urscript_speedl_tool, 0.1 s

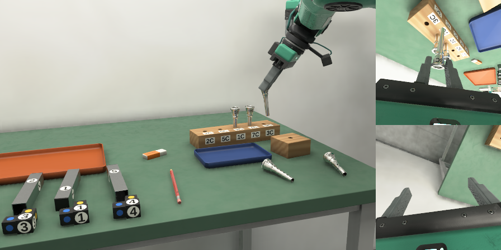R 361 52 1279, -3 100 -2, -69 -4 -72, 110. L 208 163 1034, -52 83 19, -43 -6 -90, 26. Camera 319, -1 25 97, 100 3 0

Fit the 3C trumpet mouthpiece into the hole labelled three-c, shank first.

speedl(in_tool([0.000, 0.000, 0.000, 0.00, 0.00, 0.00]), a=5) # right
rq_move(0) # right
speedl(in_tool([0.032, -0.094, 0.018, -0.08, -0.41, -0.17]), a=5) # left
rq_move(255) # left
